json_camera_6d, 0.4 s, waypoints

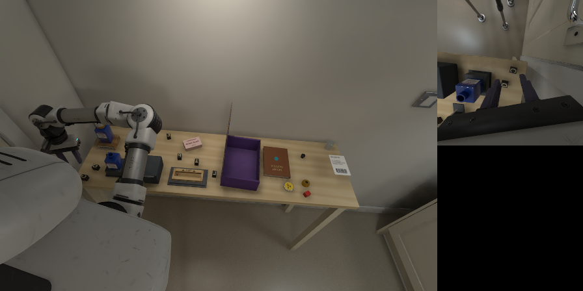R -600 65 910, -1 73 68, -96 18 -21, 40. Base. Camera 927, 6 -63 -78
{"arm": {"position": [-0.600, 0.065, 0.910], "rotation": [0.273, 0.656, -0.703, -0.962, 0.178, -0.208], "gripper": 0.040}, "base": [0.000, 0.000, 0.000]}

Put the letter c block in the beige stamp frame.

{"arm": {"position": [-0.612, 0.118, 0.980], "rotation": [-0.180, 0.631, -0.754, -0.980, -0.179, 0.084], "gripper": 0.040}, "base": [0.000, 0.000, 0.000]}
